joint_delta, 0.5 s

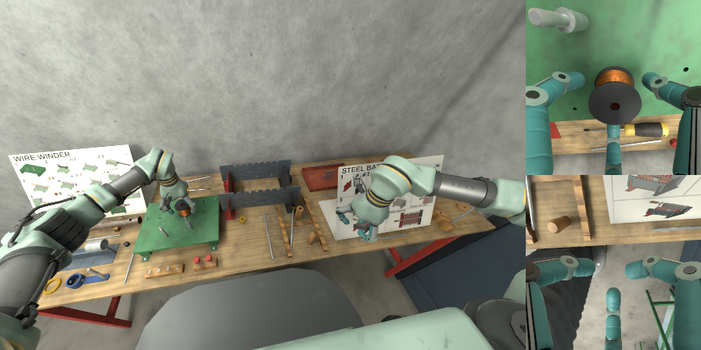R joints 64 76 -78 130 -135 101 -33, 338 -357 988, 0 0 -100, -55 -83 0, 35, tips 0 -31 134, 20 11 132, -20 12 133. L joints 63 32 -72 73 -146 106 120, 571 233 909, -1 0 -100, -42 91 1, 76, tips 0 46 147, 40 -23 147, -40 -23 146. Torso joints 487. Base. Camera 106 -15 1523, 68 -11 -72, -16 -99 0

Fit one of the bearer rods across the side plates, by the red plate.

R500500500500500500500488t500509499i496498500m504497499 L500500500500500500500501t500500500i501500500m500500500 B500500500
